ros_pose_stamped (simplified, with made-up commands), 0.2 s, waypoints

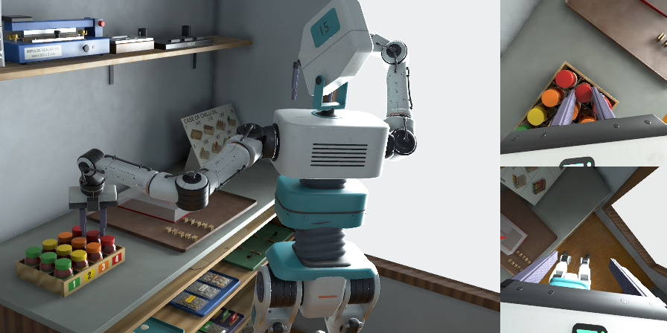R 436 -63 1278, 0 0 -100, 0 -100 0, 128. L 27 702 926, 24 3 -97, 12 -99 0, 40. Base. Camera -1460 563 1679, 92 -20 -33, -19 -98 8
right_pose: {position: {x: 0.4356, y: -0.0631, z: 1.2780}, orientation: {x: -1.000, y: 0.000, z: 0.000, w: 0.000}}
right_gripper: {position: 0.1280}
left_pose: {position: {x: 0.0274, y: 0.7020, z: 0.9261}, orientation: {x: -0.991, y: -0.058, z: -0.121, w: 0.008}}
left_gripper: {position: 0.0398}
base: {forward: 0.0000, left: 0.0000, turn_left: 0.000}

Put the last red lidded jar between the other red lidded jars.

right_pose: {position: {x: 0.4356, y: -0.0631, z: 1.2779}, orientation: {x: -1.000, y: 0.000, z: 0.000, w: 0.000}}
left_pose: {position: {x: 0.0274, y: 0.7017, z: 0.9263}, orientation: {x: -0.991, y: -0.058, z: -0.121, w: 0.007}}
left_gripper: {position: 0.0619}
base: {forward: -0.0001, left: 0.0001, turn_left: 0.000}
